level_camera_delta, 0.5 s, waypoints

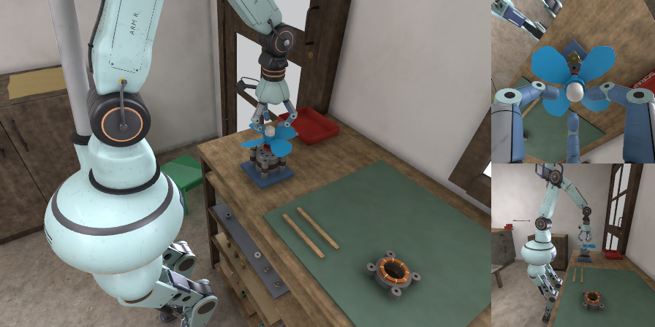R 79 481 764, 0 100 0, 72 0 69, 45, tips 0 -31 133, 26 15 132, -26 15 132. Base. Camera 666, 1 63 77, 100 -1 0

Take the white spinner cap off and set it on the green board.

R500529504500500500497t500502500i499499500m501500500 B500500500
